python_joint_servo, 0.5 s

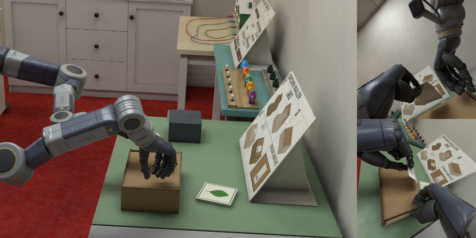R joints 23 73 -40 49 67 -84 -34, 660 -175 114, -7 6 -100, 68 73 0, 13, tips 15 33 125, 21 61 125, 4 61 125, -12 61 122, -28 63 109. L joints 2 72 -94 80 -25 -80 98, 641 -74 176, 87 0 -50, -50 1 -87, 0, tips 15 -41 123, 17 -51 125, 6 -45 62, -10 -42 56, -22 -42 51. Torso joints 480. Base. Camera 727 -1570 841, 0 93 -38, 100 2 5
right.servo_j([0.401, 1.276, -0.695, 0.859, 1.163, -1.467, -0.587])
right.gripper.move(0.013)
right.move_thumb(0.015, 0.033, 0.125)
right.move_index(0.021, 0.061, 0.125)
right.move_middle(0.004, 0.061, 0.125)
right.move_ring(-0.012, 0.061, 0.122)
right.move_little(-0.028, 0.063, 0.109)
left.servo_j([0.038, 1.262, -1.632, 1.397, -0.445, -1.395, 1.704])
left.gripper.move(0.000)
left.move_thumb(0.015, -0.041, 0.123)
left.move_index(0.017, -0.051, 0.125)
left.move_middle(0.006, -0.045, 0.062)
left.move_ring(-0.010, -0.042, 0.056)
left.move_little(-0.022, -0.042, 0.051)
torso.move(0.480)
base.move(0.000, 0.000, 0.000)

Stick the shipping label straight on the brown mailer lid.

right.servo_j([0.401, 1.276, -0.694, 0.858, 1.164, -1.467, -0.588])
left.servo_j([0.027, 1.245, -1.622, 1.381, -0.457, -1.405, 1.733])
left.move_thumb(0.016, -0.048, 0.120)
left.move_index(0.018, -0.043, 0.121)
left.move_middle(0.006, -0.045, 0.063)
left.move_little(-0.021, -0.041, 0.051)
